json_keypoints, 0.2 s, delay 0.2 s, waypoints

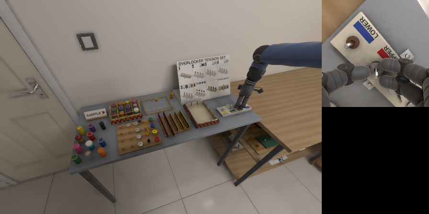R 852 -481 36, 1 0 -100, -92 39 0, 14, tips 0 -20 158, 15 17 160, -15 17 160. Base. Head 4 43. Camera 140 -1 659, 72 6 -69, 7 -100 -1
{"arm": {"points": [850.9, -481.8, 155.7, 867.4, -488.1, 35.7, 835.7, -474.6, 35.6], "thumb": [0.0, -19.7, 158.4], "index": [15.2, 17.2, 160.4], "middle": [-15.2, 17.4, 160.1]}, "base": [0.0, 0.0, 0.000], "head": [0.073, 0.755]}

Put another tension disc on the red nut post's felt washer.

{"arm": {"points": [851.4, -481.4, 150.8, 860.9, -485.1, 30.8, 842.5, -477.3, 30.8], "thumb": [0.0, -16.2, 156.7], "index": [15.2, 14.2, 159.1], "middle": [-15.2, 14.4, 158.9]}, "head": [0.072, 0.754]}
